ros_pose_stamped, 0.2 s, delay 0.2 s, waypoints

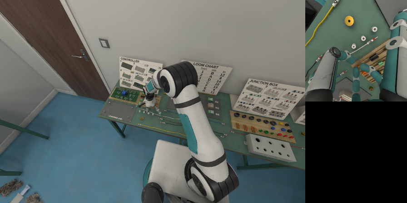R 475 350 922, 0 -1 -100, 100 -9 0, 18, tips 0 -17 133, 113 -37 129, 10 14 133, -10 14 132, -113 -37 129. Base. Camera 11 207 1760, 53 14 -83, 25 -97 0
pose: {position: {x: 0.4751, y: 0.3499, z: 0.9223}, orientation: {x: 0.739, y: 0.674, z: -0.003, w: 0.001}}
gripper: {position: 0.0181}
thumb: {thumb_x: 0.0000, thumb_y: -0.0168, thumb_z: 0.1325}
index: {index_x: 0.1125, index_y: -0.0367, index_z: 0.1294}
middle: {middle_x: 0.0102, middle_y: 0.0138, middle_z: 0.1326}
ring: {ring_x: -0.0099, ring_y: 0.0141, ring_z: 0.1325}
little: {little_x: -0.1127, little_y: -0.0370, little_z: 0.1291}
base: {forward: 0.0000, left: 0.0000, turn_left: 0.000}

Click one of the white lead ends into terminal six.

pose: {position: {x: 0.4719, y: 0.3599, z: 0.9032}, orientation: {x: 0.733, y: 0.680, z: 0.002, w: 0.000}}
gripper: {position: 0.0180}
thumb: {thumb_x: 0.0000, thumb_y: -0.0163, thumb_z: 0.1325}
index: {index_x: 0.1110, index_y: -0.0364, index_z: 0.1309}
middle: {middle_x: 0.0100, middle_y: 0.0138, middle_z: 0.1320}
ring: {ring_x: -0.0104, ring_y: 0.0149, ring_z: 0.1328}
little: {little_x: -0.1129, little_y: -0.0370, little_z: 0.1295}
base: {forward: 0.0001, left: 0.0008, turn_left: 0.001}
